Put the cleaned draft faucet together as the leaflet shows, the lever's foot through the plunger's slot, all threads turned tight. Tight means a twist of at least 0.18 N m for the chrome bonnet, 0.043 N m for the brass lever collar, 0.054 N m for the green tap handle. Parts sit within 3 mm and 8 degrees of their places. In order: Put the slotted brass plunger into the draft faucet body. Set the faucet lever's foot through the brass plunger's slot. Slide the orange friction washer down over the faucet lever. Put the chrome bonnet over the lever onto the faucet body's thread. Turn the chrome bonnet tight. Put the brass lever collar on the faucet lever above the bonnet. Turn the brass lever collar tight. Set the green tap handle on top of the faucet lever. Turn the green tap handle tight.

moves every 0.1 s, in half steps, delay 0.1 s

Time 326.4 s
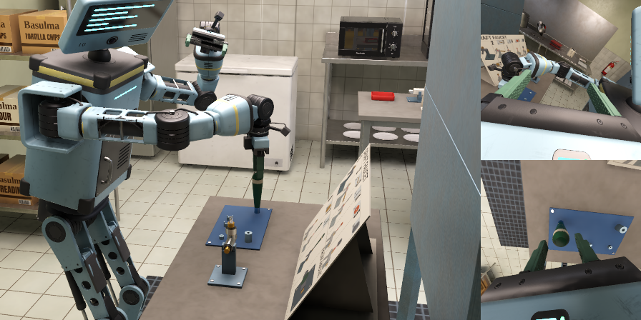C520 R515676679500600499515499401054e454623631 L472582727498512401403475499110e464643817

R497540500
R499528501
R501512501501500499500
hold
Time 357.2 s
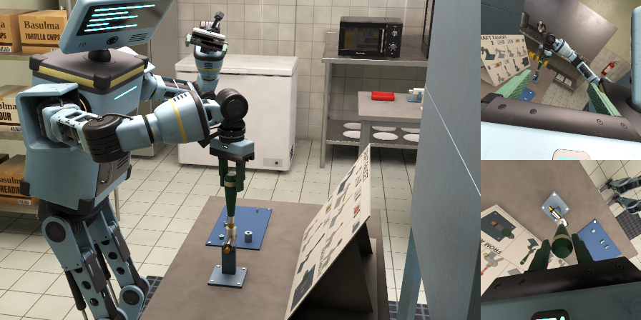C520 R495649592500600500425500566043e421611578 L472582727498512401403475499110e464643817

R499500499500446500500e496492498
R500500500500406500500
R500500500500388500500
R500502500500384500500
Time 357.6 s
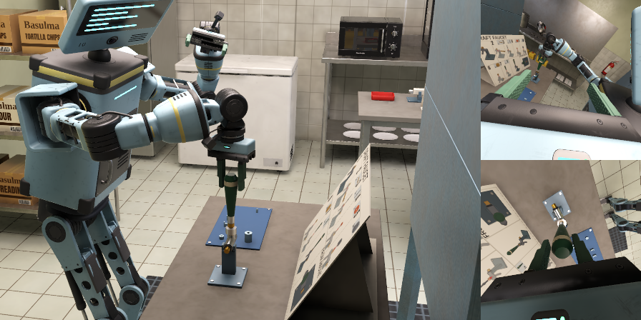C520 R495649591500600500403499523043e421610578 L472582727498512401403475499110e464643817

R500500500500384500500
R499500499500384500500
R499500499499384499500
R499500499499384499500
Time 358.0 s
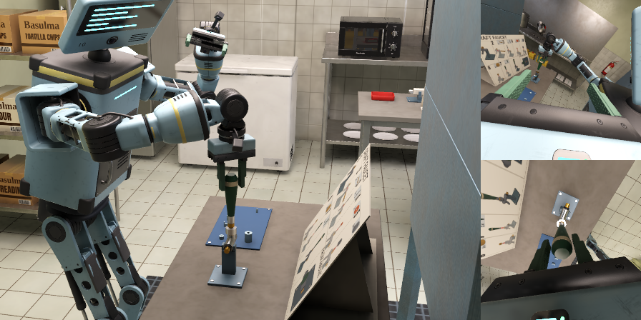C520 R495649591499600501427500432043e421610578 L472582727498512401403475499110e464643817

R500500500500384500500
R500500500500384500500
R500500500500384500500
R500500500500396500500
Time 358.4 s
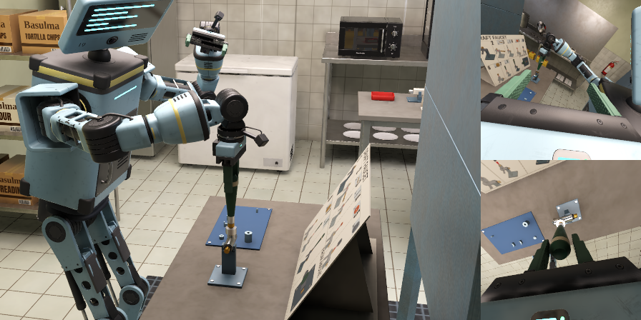C520 R495649591499600501495501400043e421611579 L472582727498512401403475499110e464643817

R500500500500438500500e500492500
hold
hold
hold
